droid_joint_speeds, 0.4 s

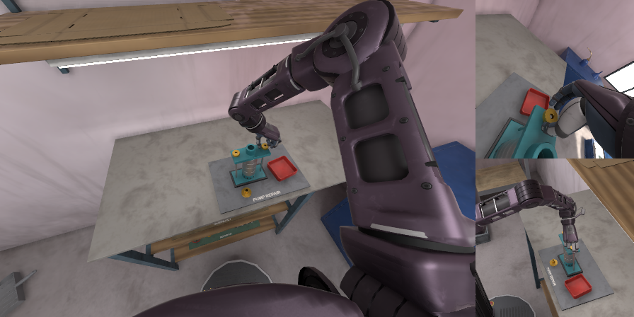R joints 118 10 -147 91 105 -76 150, 514 -164 1089, -1 0 -100, 1 -100 0, 31, tips 12 16 104, 20 59 105, 5 60 105, -8 34 56, -18 33 50. Torso joints 804. Base. Head -7 52. Camera 127 -11 1518, 62 -7 -78, -12 -99 0

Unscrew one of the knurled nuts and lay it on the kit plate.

[0.00, 0.00, 0.01, 0.01, -0.01, 0.00, -0.01, 0.71, 0.000, 0.000, 0.000, 0.000, -0.014, 0.000, 0.000, -0.014, 0.000, 0.000, 0.000, 0.000, 0.000, 0.000, 0.000, 0.000, 0.000, 0.000, 0.000, 0.00, 0.00]
